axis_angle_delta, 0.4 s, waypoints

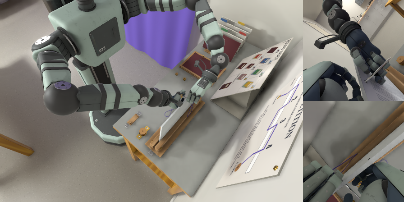R 522 72 969, 16 98 -14, 13 -16 -98, 10, tips 14 23 90, 14 56 92, 5 36 62, -9 34 55. L 562 61 973, 6 -35 -94, 1 94 -35, 0, tips 15 -32 90, 17 -42 92, 5 -37 58, -9 -35 52. Base. Camera 678 -334 1620, -33 38 -86, 75 66 0

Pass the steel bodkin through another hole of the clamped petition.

right position: 0.0 -0.1 0.1; rotation: -0.18 -0.98 -0.06 0.8; gripper: 0.2; thumb: 0.0 0.4 0.0; index: 0.1 -0.8 0.0; middle: 0.0 0.0 0.0; ring: 0.0 0.0 -0.1
left position: 0.0 0.0 0.0; rotation: 0.75 -0.64 0.19 0.1; thumb: 0.0 -0.3 -0.1; index: 0.0 0.4 -0.2; middle: 0.0 0.0 0.0; ring: 0.0 0.0 -0.1
